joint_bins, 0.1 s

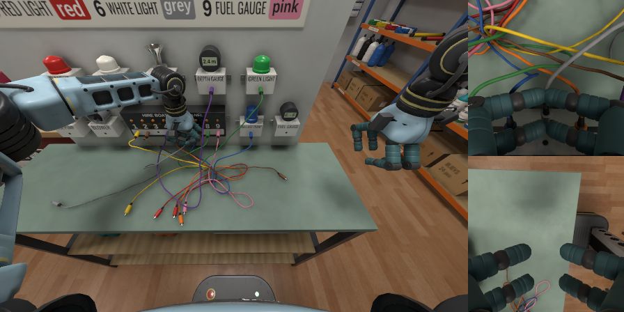R joints 130 76 -105 118 -70 107 41, 374 -319 220, -1 0 -100, -100 -4 1, 25, tips 19 -21 109, 19 21 109, -19 21 109, -19 -20 109. L joints 111 32 -114 80 -72 80 133, 551 172 106, 3 1 -100, 0 100 1, 0, tips 19 5 108, 19 -7 109, -19 -8 106, -19 8 106. Torso joints 643. Base. Head 0 48. Camera 130 -1 502, 67 0 -74, 0 -100 0

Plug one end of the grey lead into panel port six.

128 129 128 129 128 128 128 58 128 128 128 128 128 128 128 128 128 128 128 128 130 131 128 134 127 128 131 0 128 128 128 128 129 129 128 128 128 128 128 129 128 128 128 128 128 128
